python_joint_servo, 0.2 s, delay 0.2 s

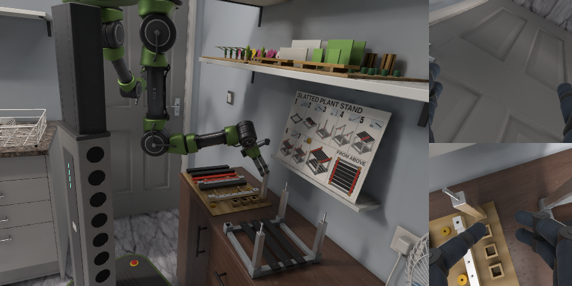R joints 39 -7 112 44 -82 73, 477 -434 999, 45 -28 -85, -53 -85 1, 32, tips 0 -25 145, 12 24 147, -12 24 147. L joints 41 37 76 -30 -114 -46, 531 686 1110, 33 34 -88, -94 6 -33, 126, tips 0 75 145, 12 -74 147, -12 -74 147. Torso joints 771. Base. Camera -440 -1066 1471, 66 68 -32, 73 -67 8
right.servo_j([0.686, -0.120, 1.952, 0.768, -1.429, 1.280])
right.gripper.move(0.032)
right.move_thumb(0.000, -0.025, 0.145)
right.move_index(0.012, 0.024, 0.147)
right.move_middle(-0.012, 0.024, 0.147)
left.servo_j([0.715, 0.637, 1.328, -0.522, -1.982, -0.800])
left.gripper.move(0.126)
left.move_thumb(0.000, 0.075, 0.145)
left.move_index(0.012, -0.074, 0.147)
left.move_middle(-0.012, -0.074, 0.147)
torso.move(0.771)
base.move(0.000, 0.000, 0.000)

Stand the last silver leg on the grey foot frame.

right.servo_j([0.597, -0.005, 1.808, 0.816, -1.503, 1.170])
left.servo_j([0.716, 0.636, 1.331, -0.522, -1.982, -0.801])
